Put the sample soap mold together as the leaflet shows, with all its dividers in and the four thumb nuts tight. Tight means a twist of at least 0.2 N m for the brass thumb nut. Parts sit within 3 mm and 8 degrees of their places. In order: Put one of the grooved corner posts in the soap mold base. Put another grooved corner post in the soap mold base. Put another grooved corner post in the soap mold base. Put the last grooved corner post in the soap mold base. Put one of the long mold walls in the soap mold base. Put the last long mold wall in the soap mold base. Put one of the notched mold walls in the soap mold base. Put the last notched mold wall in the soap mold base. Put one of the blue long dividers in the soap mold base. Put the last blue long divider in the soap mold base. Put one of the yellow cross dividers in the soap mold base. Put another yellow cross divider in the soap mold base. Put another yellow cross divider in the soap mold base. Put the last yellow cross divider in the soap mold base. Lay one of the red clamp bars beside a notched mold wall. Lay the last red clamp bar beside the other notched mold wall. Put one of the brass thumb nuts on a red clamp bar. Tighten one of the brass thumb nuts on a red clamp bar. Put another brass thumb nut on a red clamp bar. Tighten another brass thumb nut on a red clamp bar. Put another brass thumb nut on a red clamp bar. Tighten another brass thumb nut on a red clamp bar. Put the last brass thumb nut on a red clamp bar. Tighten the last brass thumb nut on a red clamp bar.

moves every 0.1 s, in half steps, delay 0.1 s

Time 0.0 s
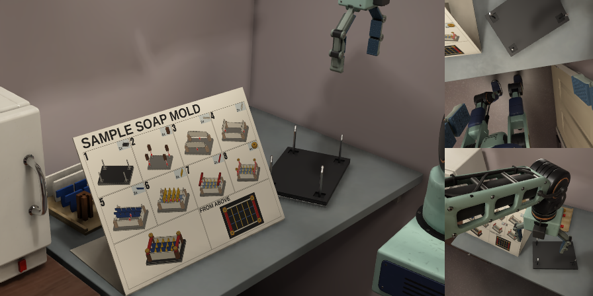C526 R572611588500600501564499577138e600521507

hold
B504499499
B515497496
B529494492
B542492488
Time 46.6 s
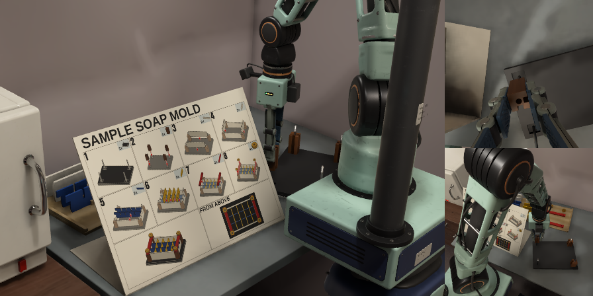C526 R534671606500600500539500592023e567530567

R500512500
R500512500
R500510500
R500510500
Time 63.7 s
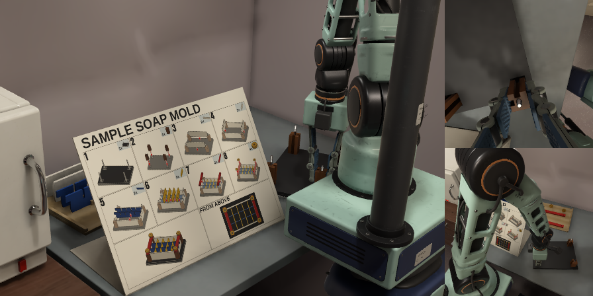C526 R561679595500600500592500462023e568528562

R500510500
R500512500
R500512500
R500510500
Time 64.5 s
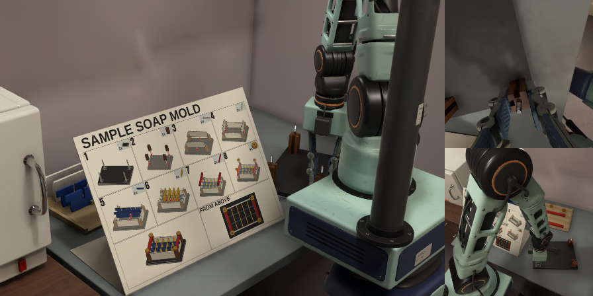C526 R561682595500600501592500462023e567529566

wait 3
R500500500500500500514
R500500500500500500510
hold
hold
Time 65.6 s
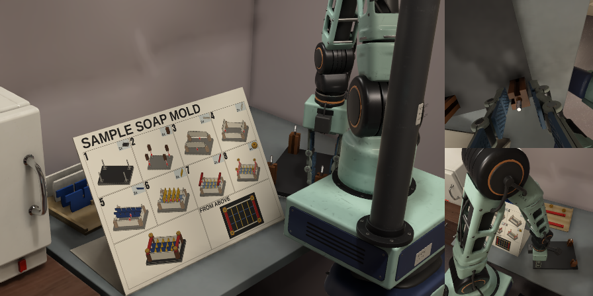C526 R561680595500600501592500462033e568528563

R500430504500500500484
R500450509
R501476527
R501492560498504499500
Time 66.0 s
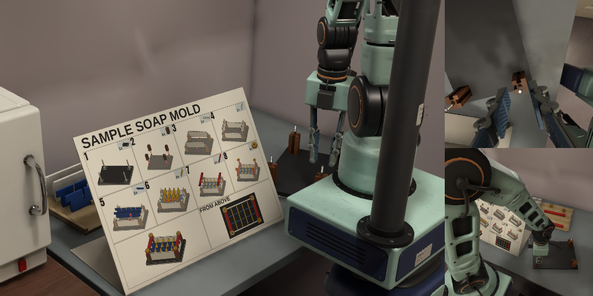C526 R561667595500600501592501462025e570523548

R492500587498506499500
R478502604500506500500
R455500605502506501500
R432500594502508501500
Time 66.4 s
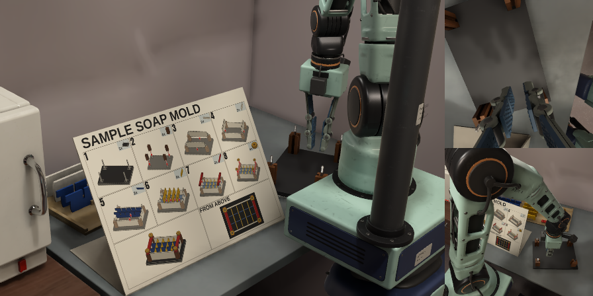C526 R559666613500600500591500458017e568526559

R408500574500508500500
R392500551500506500500
R383500529502506501500
R378500511504508502500e451518515
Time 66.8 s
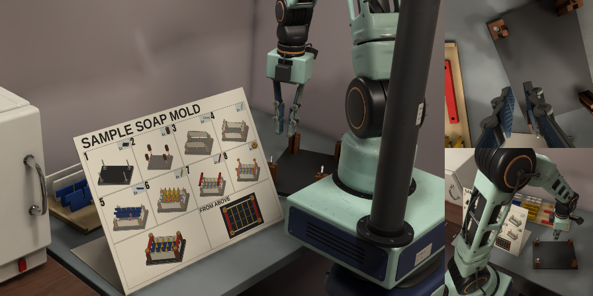C526 R540666629500600499588499453017e559533571

R377500500502508501500e450518508
R377500489502506501500e446518503
R380500483502506501500
R379500476502508501500
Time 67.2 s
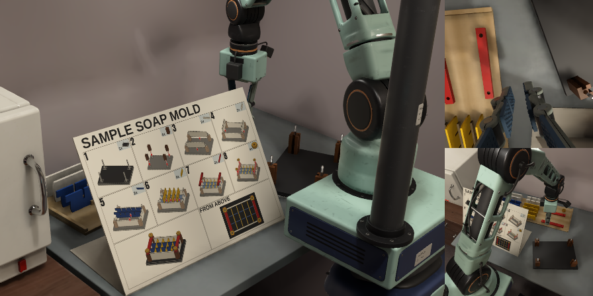C526 R513666630500600500586500449017e547538573

R380500473501508503500
R382500469499506502500
R386500466500506500500
R383500463502506501500
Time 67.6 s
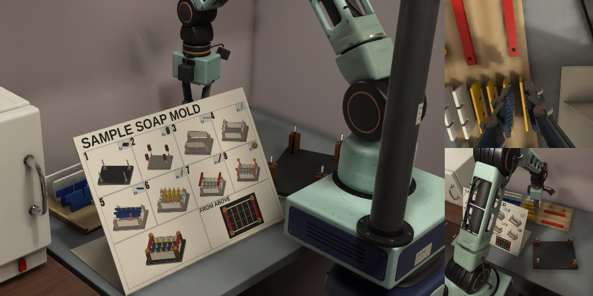C526 R486665623500600500583500444017e534543572

R384500461501506503500
R386500460499508502500
R385500457499508502500
R384502455502506501500
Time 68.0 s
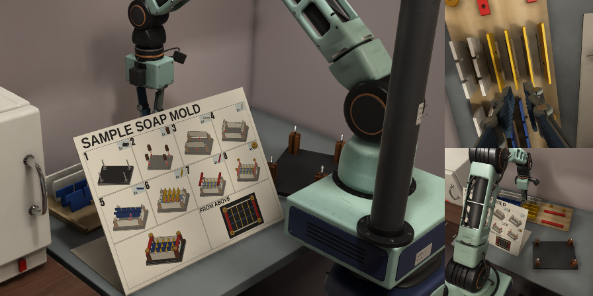C526 R461665615500600500579500439017e520550568

R389510454502506501500
R395528455499506502500
R411540463499506502500
R439538474
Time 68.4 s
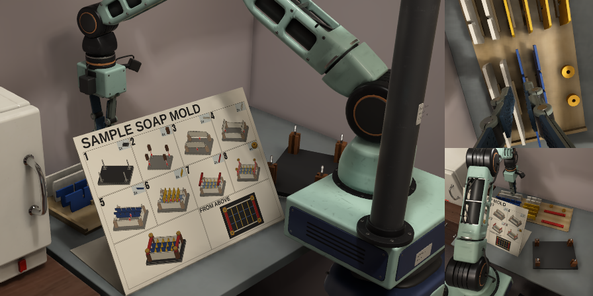C526 R436668604500600500576500435017e506563564

R467524487501502503500
R488510497
hold
hold
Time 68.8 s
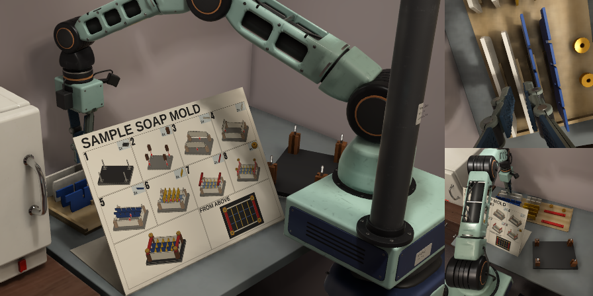C526 R427674600500600500575500434017e500572563

R500508500
R500518500
R500534500e498516510
R500542500
